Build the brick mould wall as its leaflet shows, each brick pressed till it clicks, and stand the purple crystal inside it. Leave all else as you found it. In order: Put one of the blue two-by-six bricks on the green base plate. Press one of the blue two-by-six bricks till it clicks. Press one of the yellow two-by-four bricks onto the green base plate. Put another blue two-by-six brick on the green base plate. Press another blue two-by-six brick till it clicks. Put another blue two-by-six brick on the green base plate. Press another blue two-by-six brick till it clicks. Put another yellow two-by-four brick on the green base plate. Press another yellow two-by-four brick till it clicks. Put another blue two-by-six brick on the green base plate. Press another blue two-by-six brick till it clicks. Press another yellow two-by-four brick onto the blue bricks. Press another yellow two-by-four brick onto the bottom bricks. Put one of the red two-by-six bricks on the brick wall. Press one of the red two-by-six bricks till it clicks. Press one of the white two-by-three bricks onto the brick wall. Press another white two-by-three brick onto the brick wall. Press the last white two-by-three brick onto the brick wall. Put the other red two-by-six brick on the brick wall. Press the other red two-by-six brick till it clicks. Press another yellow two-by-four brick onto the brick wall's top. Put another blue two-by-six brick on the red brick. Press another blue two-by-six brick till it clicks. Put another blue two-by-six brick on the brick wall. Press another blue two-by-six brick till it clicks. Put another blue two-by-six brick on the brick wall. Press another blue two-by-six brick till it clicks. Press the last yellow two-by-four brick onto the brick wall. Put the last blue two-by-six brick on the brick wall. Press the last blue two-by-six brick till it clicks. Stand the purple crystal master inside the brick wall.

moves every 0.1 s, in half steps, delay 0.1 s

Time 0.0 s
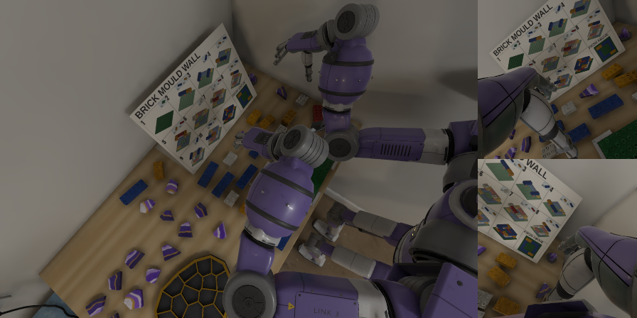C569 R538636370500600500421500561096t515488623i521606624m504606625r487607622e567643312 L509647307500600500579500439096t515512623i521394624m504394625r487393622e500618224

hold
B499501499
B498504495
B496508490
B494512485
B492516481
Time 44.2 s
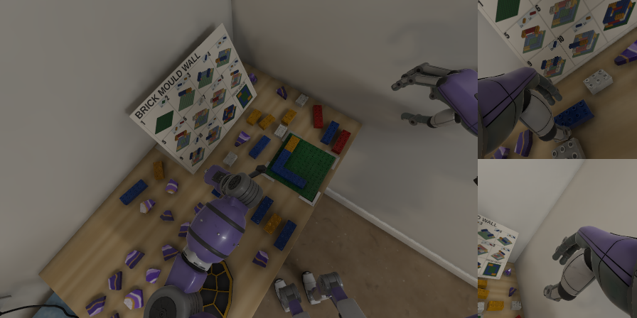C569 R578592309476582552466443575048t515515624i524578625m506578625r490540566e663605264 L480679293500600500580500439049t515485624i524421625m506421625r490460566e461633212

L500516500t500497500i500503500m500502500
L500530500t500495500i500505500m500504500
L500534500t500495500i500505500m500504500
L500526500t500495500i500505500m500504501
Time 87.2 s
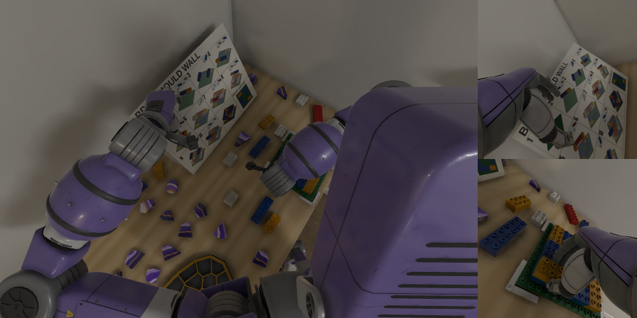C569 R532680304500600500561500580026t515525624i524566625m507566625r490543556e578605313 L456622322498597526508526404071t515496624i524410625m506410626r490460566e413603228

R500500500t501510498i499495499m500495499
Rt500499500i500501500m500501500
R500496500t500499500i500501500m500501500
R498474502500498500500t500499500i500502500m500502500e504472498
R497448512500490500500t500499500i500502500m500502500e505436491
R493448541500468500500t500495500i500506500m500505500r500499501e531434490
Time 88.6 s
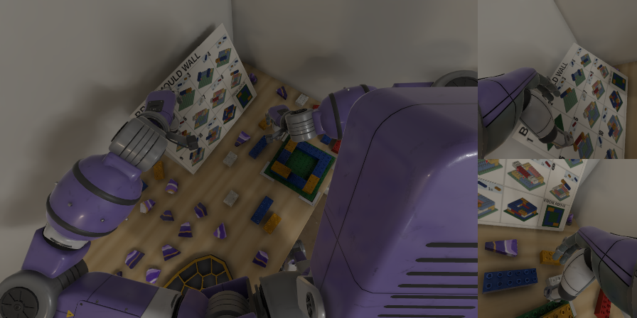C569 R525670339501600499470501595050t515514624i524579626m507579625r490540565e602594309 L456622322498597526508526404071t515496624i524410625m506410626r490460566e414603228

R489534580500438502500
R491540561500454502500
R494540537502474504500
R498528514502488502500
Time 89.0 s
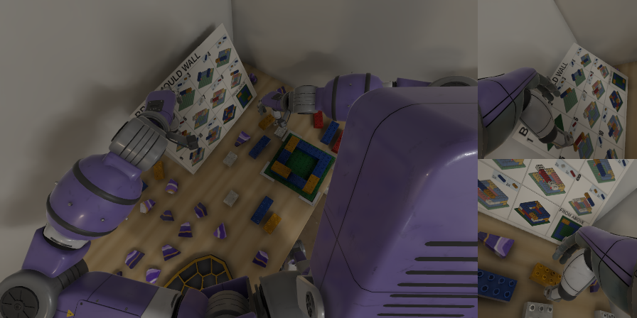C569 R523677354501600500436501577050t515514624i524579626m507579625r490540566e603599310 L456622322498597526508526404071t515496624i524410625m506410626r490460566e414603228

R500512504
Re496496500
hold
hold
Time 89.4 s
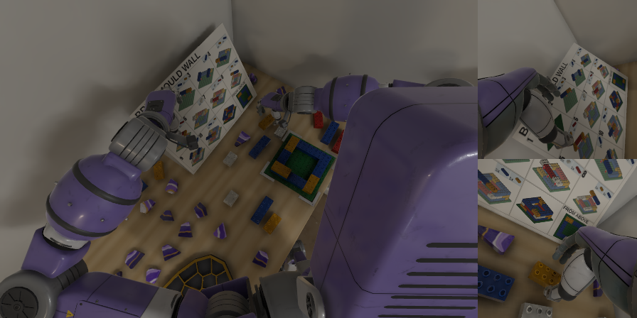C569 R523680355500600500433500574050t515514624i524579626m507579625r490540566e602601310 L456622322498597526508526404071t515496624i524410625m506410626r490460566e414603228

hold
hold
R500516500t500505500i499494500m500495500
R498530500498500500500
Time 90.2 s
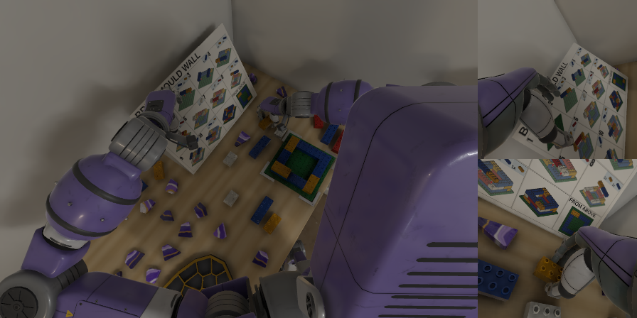C569 R523686355500600499433501574035t515520624i524570626m507572625r490540566e601605311 L456622322498597526508526404071t515496624i524410625m506410626r490460566e414603228

R500502500t500504500i500494500m500495500
Rt500504500i500496500m500495500
Rt500499500i500499499m500495500
Rt501508499i499494499m499497499
Rt502522494i498488496m499492496r500501498
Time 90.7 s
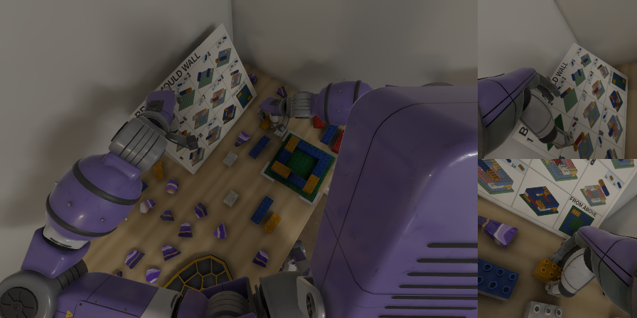C569 R523687355500600500433500575029t515521625i524565626m507566626r490540566e601605311 L456622322498597526508526404071t515496624i524410625m506410626r490460566e414603228

Rt504535487i498482494m499486493r500500497
R500496500t504537485i498481493m499485493r500500497
R500468500t504537486i497480493m499484493r500500497
R504440498500504500500r500500497e511460493
R520428484500528500500r500500497e523452489
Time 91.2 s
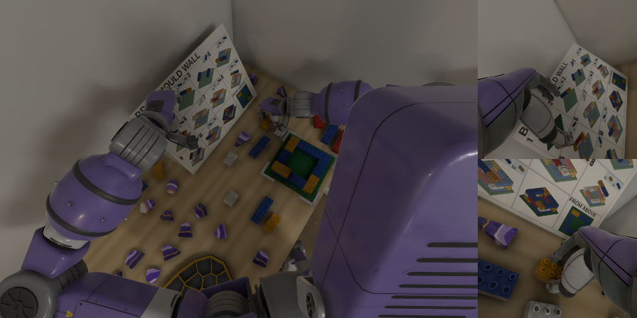C569 R523684355500600499433501575025t515524624i525564626m506565625r490540562e602604311 L456622322498597526508526404071t515496624i524410625m506410626r490460566e414603228

R538438465500554500500r500501497e530462484
R547450456500570500500e528468485
R549468456500576500500r500501497
R551484454500578500500
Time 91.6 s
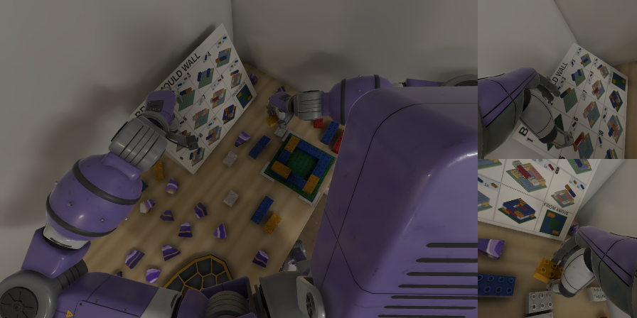C569 R529671349499600500461500592025t514524624i524564626m506565625r490541558e607595307 L456622322498597526508526404071t515496624i524410625m506410626r490460566e414603228

R553490454500578498500e494486499
R553496454498576498500r500501499e484488502
R551502454498576498500e483498506
R549514454500576498500e479510510
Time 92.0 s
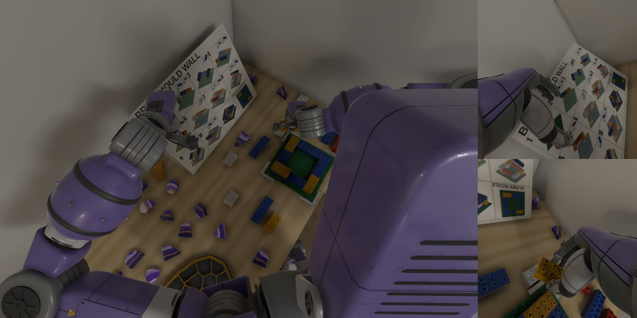C569 R542668338499600500523500597025t514524624i524564626m506565625r490542556e607593307 L456622322498597526508526404071t515496624i524410625m506410626r490460566e414603229

R548530458500570498500e477516511
R531546472500546498500
R511548489
R502534498
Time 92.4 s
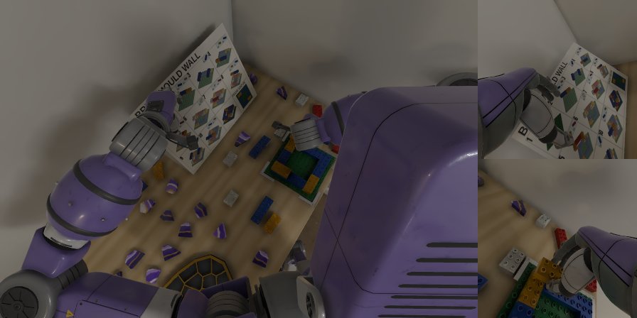C569 R549674331499600501559500581025t514524624i524564626m506565625r490543556e604596309 L456622322498597526508526404071t515496624i524410625m506410626r490460566e413603228

hold
hold
R500500498
hold
R500502498500500502500
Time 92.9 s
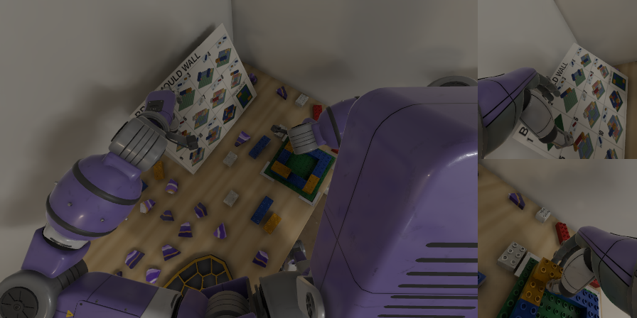C569 R550678331500600500560500580025t514524624i524564626m506565625r490543556e603599310 L456622322498597526508526404071t515496624i524410625m506410626r490460566e414603228

R500504500
R500506500500500502500
R500506500
hold
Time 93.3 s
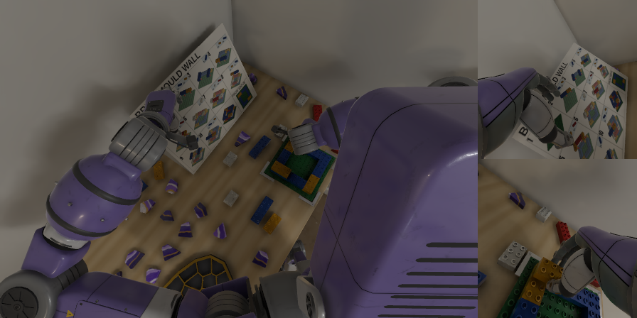C569 R550679331498600501560501580025t514524624i524564626m506565625r490543556e603600310 L456622322498597526508526404071t515496624i524410625m506410626r490460566e414603228

R500504500
R500510498
R502516498498500500500
R502524496
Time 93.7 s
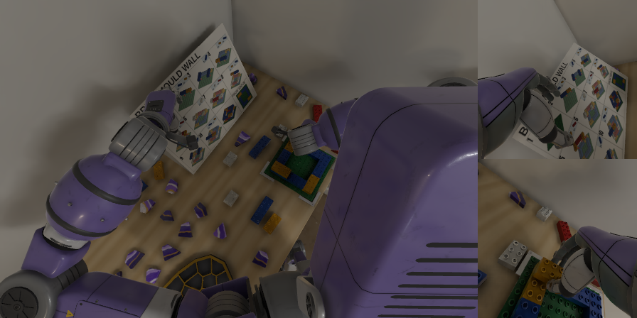C569 R550680331498600501560500580025t514524624i524564626m506565625r490543556e603600310 L456622322498597526508526404071t515496624i524410625m506410626r490460566e414603228

R502532496496500498500
R504530496
R504524496
R502514498498500498500
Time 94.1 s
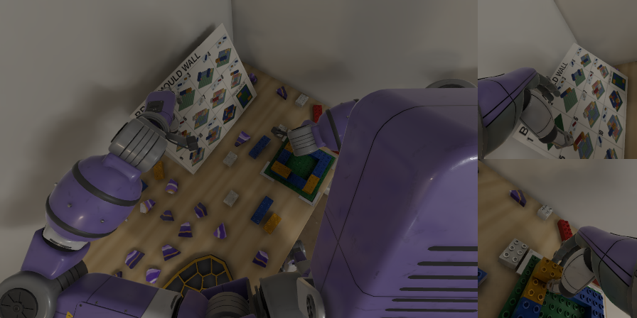C569 R550681331498600500560501580025t514525624i524564626m506565625r490543556e603601310 L456622321498597526508526404071t515496624i524410625m506410626r490460566e414603228

R500504498500500500500
R500504498
hold
hold
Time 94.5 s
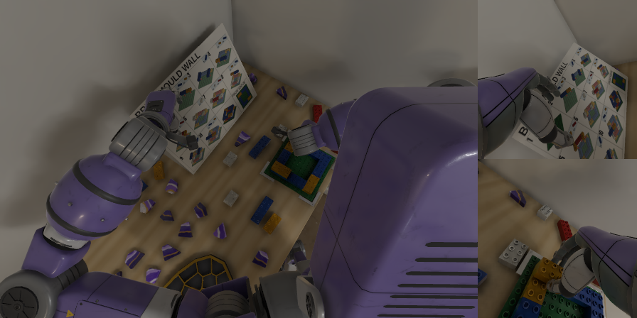C569 R550680331498600501560501580025t514524624i524564626m506565625r490543556e603601310 L456622322498597526508526404071t515496624i524410625m506410626r490460566e413603228

hold
R500502500t503528491i498485495m500487495
R500500500t501510498i499495499m500496499
Rt500499500i500501500m500501500
R500496500t500499500i500501500
R500476500t500499500i500502500m500502500e502478498
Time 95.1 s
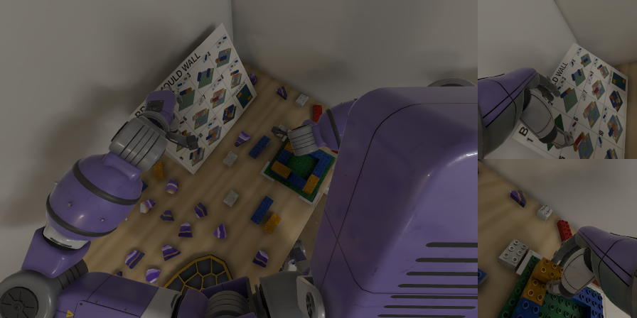C569 R550680331498600500560501580030t514522625i524566626m506567625r490543556e603601310 L456622322498597526508526404071t515496624i524410625m506410626r490460566e414603228

R505454506500506500500t500499500i500502500m500502500
R521452528500528500500t500496500i500507500m500505500r500499502
R540466552500552498500t501492500i500511500m500511500r500499505
R550482565500562498500i500510499r500498506
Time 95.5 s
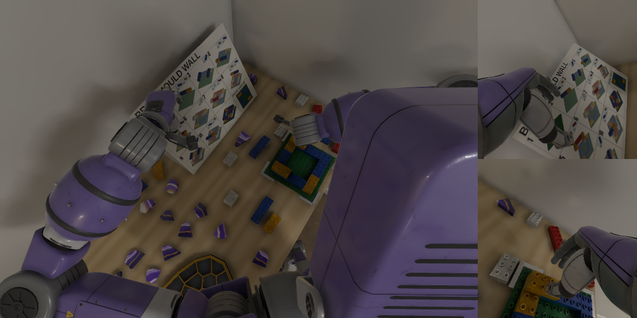C569 R554671336498600501575501567040t514518625i524573626m506573625r490542558e605597309 L456622322498597526508526404071t515496624i524410625m506410626r490460566e413603228

R552494566500566498500t501496500r500498506e491508505
R552504564498566498500t500499500r500499505e485510506
R550510565500564498500
R550522563500562498500
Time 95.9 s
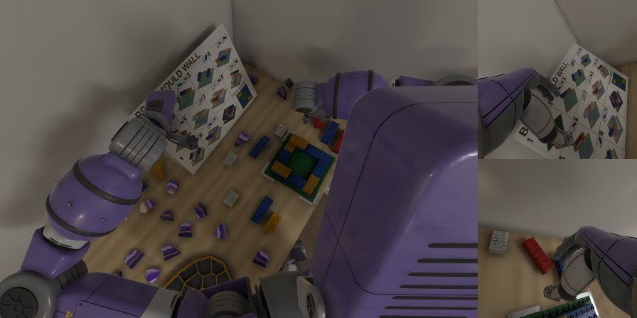C569 R564671349499600500596501529050t515514625i524579625m506579625r490540565e603598309 L456622322498597526508526404071t515496624i524410625m506410626r490460566e414603228

R545530557500556498500r500500501
R531536539500540500500
R517538522502522500500
R507524509502508500500
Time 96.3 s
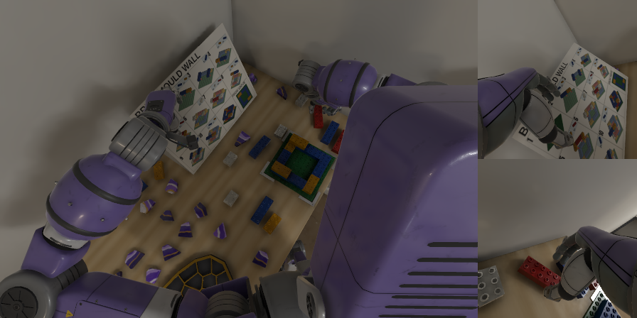C569 R572678359499600499600501494050t515514625i524579625m506579625r490540566e598605312 L456622322498597526508526404071t515496624i524410625m506410626r490460566e414603228

hold
hold
hold
R500514502t500503500i500498500m500497500
R500528504t500505500i500495500m500495500
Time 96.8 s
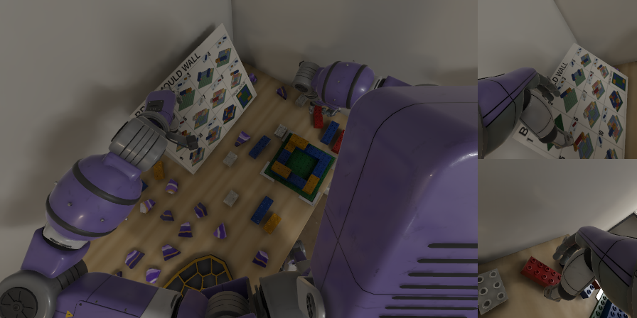C569 R572680359500600500600500492050t515514625i524579625m506579625r490540566e597608312 L456622322498597526508526404071t515496624i524410625m506410626r490460566e414603228

R500534502t500505500m500495500
R500528502t500505500i500496500m500495500e492508501
R500516500t500504500i500496500m500495500
R500506500t500504500i500496500m500495500
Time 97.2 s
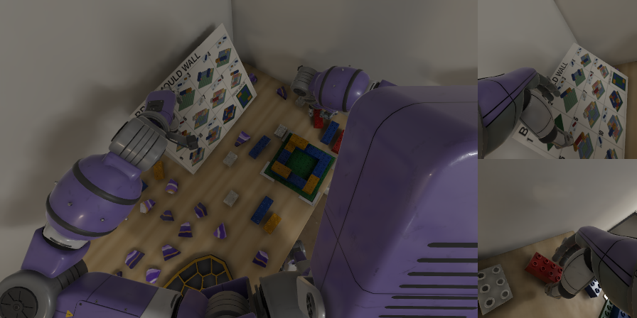C569 R573686360500600500600500492038t515520625i524573625m506572625r490540566e595610312 L456622322498597526508526404071t515496624i524410625m506410626r490460566e414603228

Rt500504500i500496500m500495500
Rt500505500i500496500m500495500
Rt500505500i500496500m500495500
Rt500500499i500496500m501500500
